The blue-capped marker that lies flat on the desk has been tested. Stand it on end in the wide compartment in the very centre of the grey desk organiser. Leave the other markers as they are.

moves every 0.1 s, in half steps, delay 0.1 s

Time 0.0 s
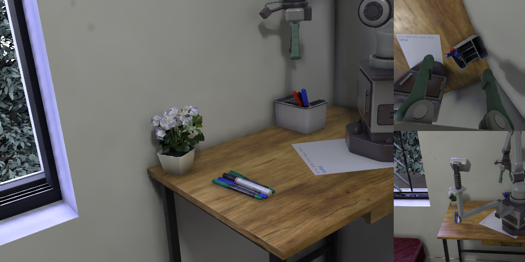C519 R563562562501600500517500599100

hold
R488506489502502500500
R470516470504506501500
R454526452505512503500
R441532437507514506500
R436536431507516506500
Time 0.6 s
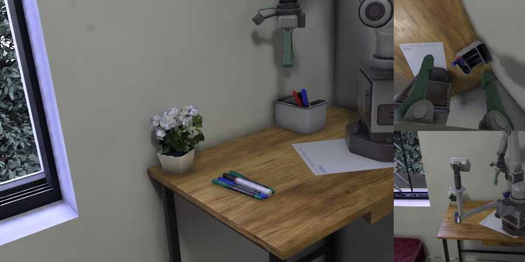C519 R553567552499600505524496597100

R436536431505516505460
R438536432504514507460
R442534435504514507460
R442534435504514507460
R442536433504514507467
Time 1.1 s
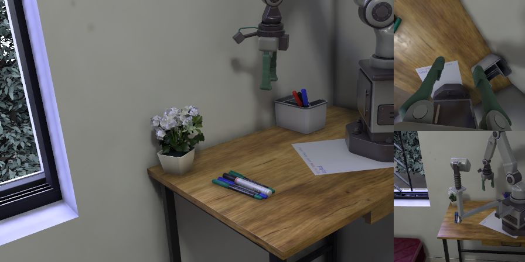C519 R537577534495599512538491592042

R444538431504514509500
R444538431504514509500
R444540431504514509500
R444542431504514511500
R443544429505516514500
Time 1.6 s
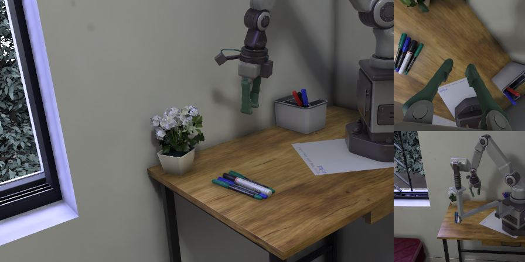C519 R521588515488598518551490586028

R443548427507518514500
R445550427508516516500
R446552425508516518500
R441552430507516520500
R433554437509516525500
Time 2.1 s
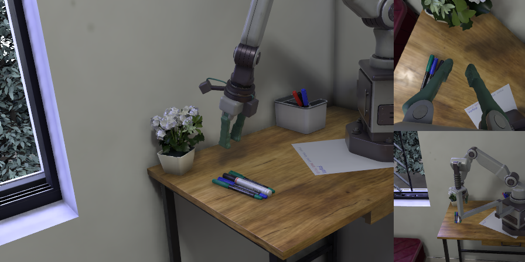C519 R505602495477593528564493576028

R435546452509514525500
R448532467507512520500
R465518483505506514500
R481508493501502506500
hold
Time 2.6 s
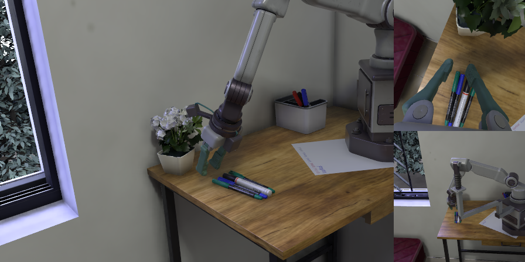C519 R494610486466587536571499570028

R498500501500500502500
hold
hold
R497518503
R494534507502502500500
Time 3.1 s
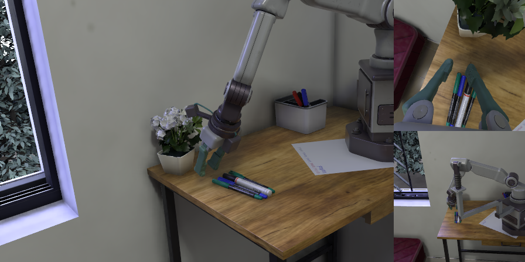C519 R493611487465587536571500570028

R492532506
R495522503
R505512495
R514504485
R519500480
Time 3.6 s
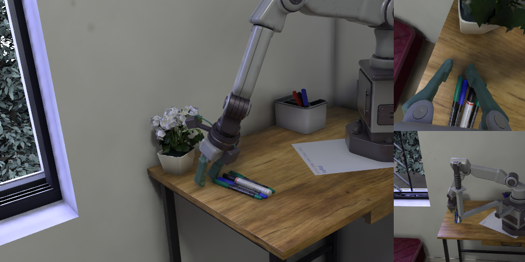C519 R493616486465586537572500569028

R519500482
R519500480
R519500482
R517498481
R517498481
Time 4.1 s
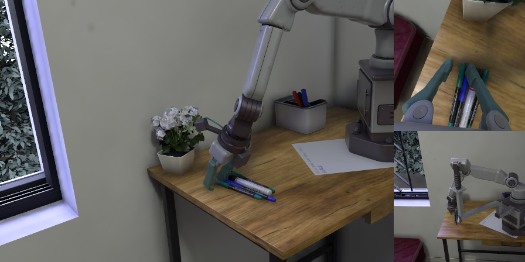C519 R499616481465586537572500569028

R516500485
R511498488
R506480491
R506462493
R516464485
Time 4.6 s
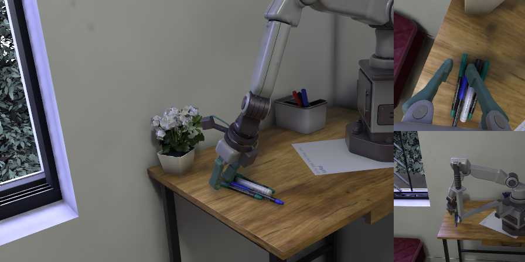C519 R501612477465586537572500569028

R531478473
R553492457
R572498447
R579500443
R577502444
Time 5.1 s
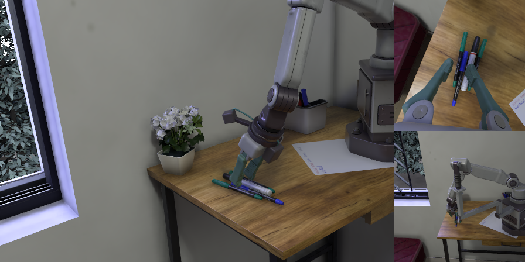C519 R517609465465586537572500569028

R565502454
R547502468
R527502484
R510500494
hold
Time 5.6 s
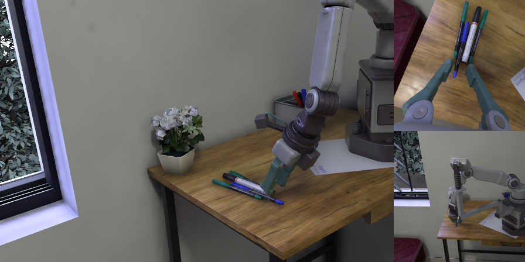C519 R528609458465586537572500569028

hold
hold
R499522498
R499540496
R499538498
R499526498
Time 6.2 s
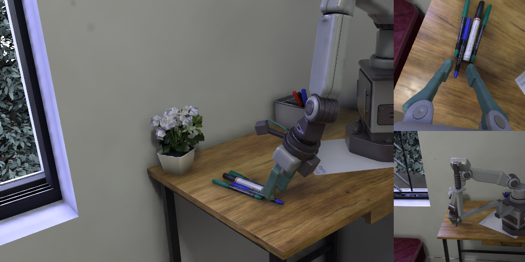C519 R528615457465586537572500569028

R499514498
R500504500
R500504500500502500490
R500504500500502498490
R501504502500500498476
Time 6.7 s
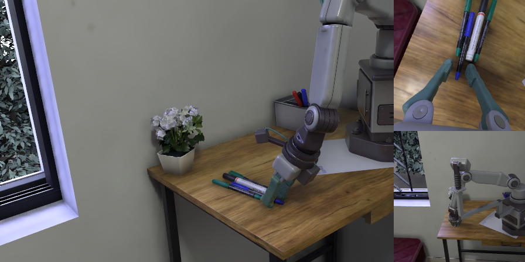C519 R527617457465586537573500569019

hold
hold
hold
hold
R502500500500500500500
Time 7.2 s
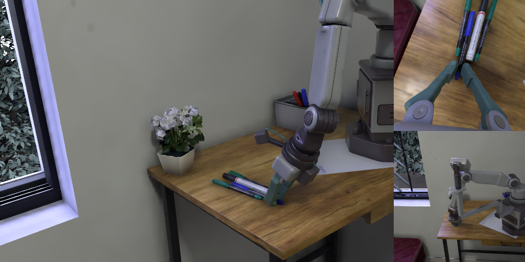C519 R527617457465586537572500569008

hold
hold
hold
R500482500
R500464500
R501452506501496494500
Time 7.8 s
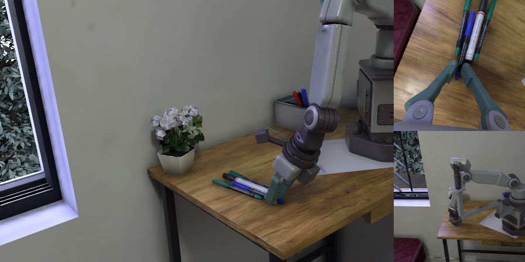C519 R528614457465586537572500569008

R503450513503490488500
R505456522505482481500
R507464532508478475500
R509468541507476473500
R512470546507476473500
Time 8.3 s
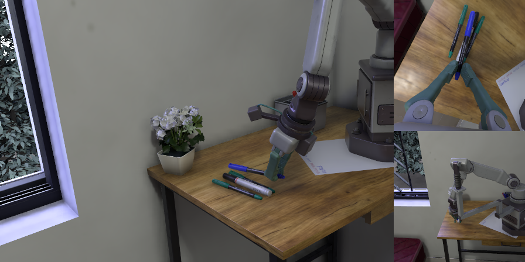C519 R529603463475590536560486578008

R514472553507476473500
R515474559507476471500
R515472565507476471500
R516472570509476471500
R518472572509476471500
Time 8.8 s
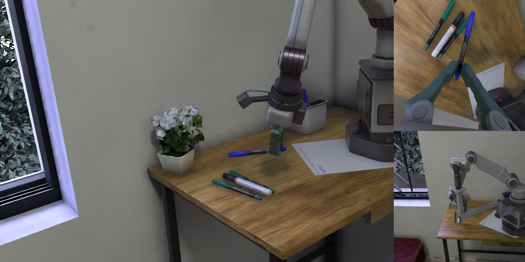C519 R533595479491592537535468588008

R518470572507476471500
R518470570507476473500
R518470570507476473500
R516470570507476471500
R516468570505476470500
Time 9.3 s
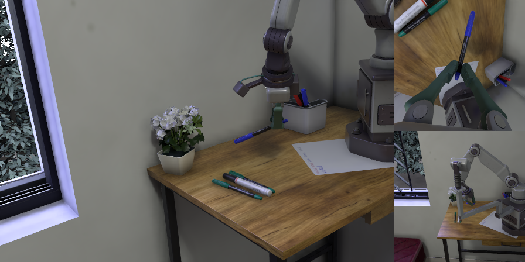C519 R538587499507590542504457590008

R516470570505476470500
R516470570507476471500
R518470572507478471500
R518470572505478470500
R518470572505476470500
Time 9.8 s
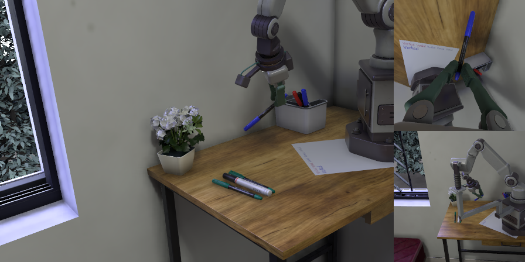C519 R543578519522584550473456586008

R518470572505476470500
R516470570505478470500
R516468570505478470500
R518468570505476470500
R519468568505476470500
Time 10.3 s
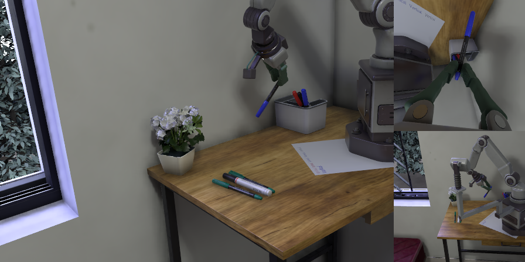C519 R548570538533574559444466575008

R519470568503476470500
R517474566503478470500
R520480564503478470500
R522484565503478470500
R522492561503480470500
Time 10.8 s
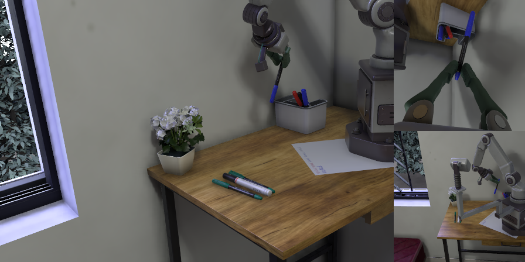C519 R553563557539562568421484560008

R525498559504480468500
R526504556503480470500
R527510552501480471500
R521510540500484475500
R516508528498488481500
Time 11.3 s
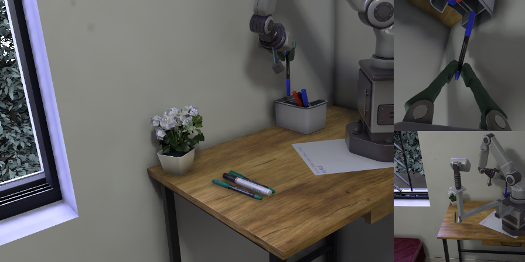C519 R560563572542549577411508544008

R509504514
R505502505500498498500
hold
hold
hold
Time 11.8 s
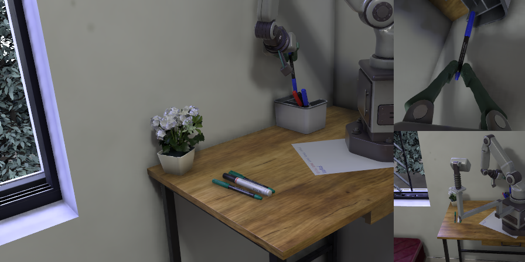C519 R562564575541546578409513540008

R500518500
R500538502
R501556502
R501566502
R501568502
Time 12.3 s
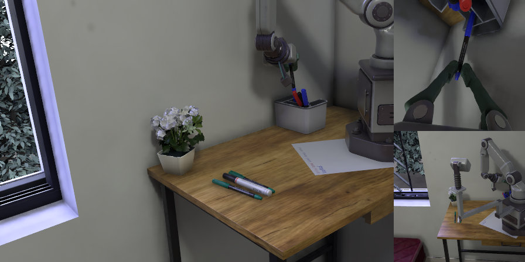C519 R562576576542546578409513540008

R501566502498500500500
R501552502
R500538500
R500520500
hold
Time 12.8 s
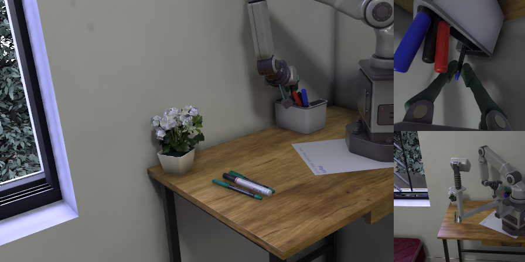C519 R562588576542546578409514540008

hold
hold
R500500500500500500514
hold
hold
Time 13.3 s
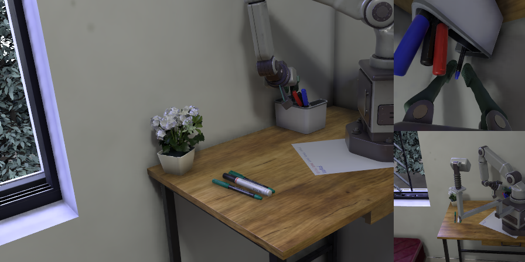C519 R562588576542547578409514540022

hold
R499494496
R493486486
R487480476
R483472469
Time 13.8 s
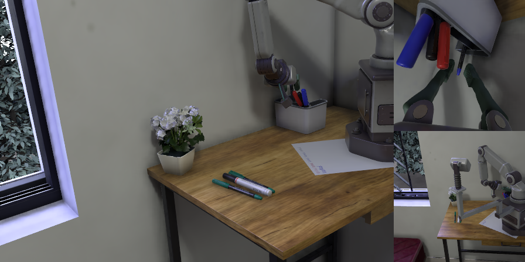C519 R560586573541547578409514540022

R481468467500500500535
R480464462
R482466465500500500540
R484472472500500500539
R490482483
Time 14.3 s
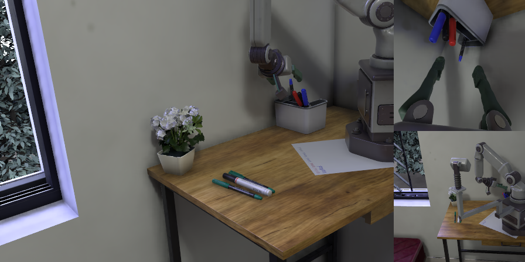C519 R555577564541547578409514540080

R494492492
R499500498
hold
hold
hold
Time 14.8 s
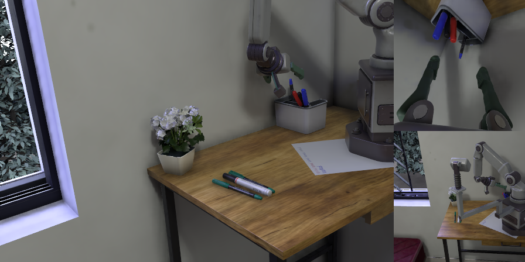C519 R555576563541547578409514540080

hold
hold
hold
hold
hold
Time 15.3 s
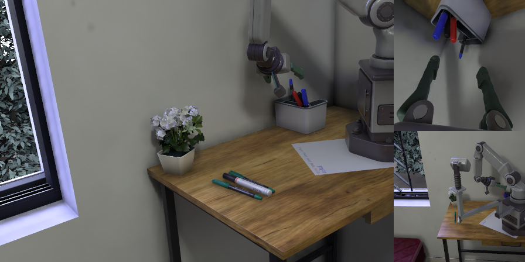C519 R555576563541547578409514540080

hold
hold
hold
hold
hold
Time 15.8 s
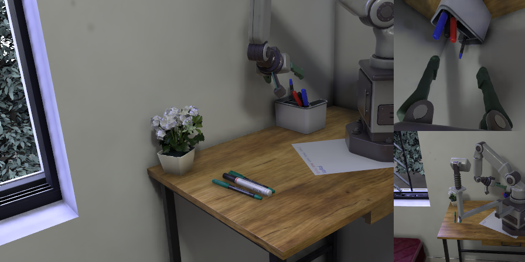C519 R555576563541547578409514540080

done
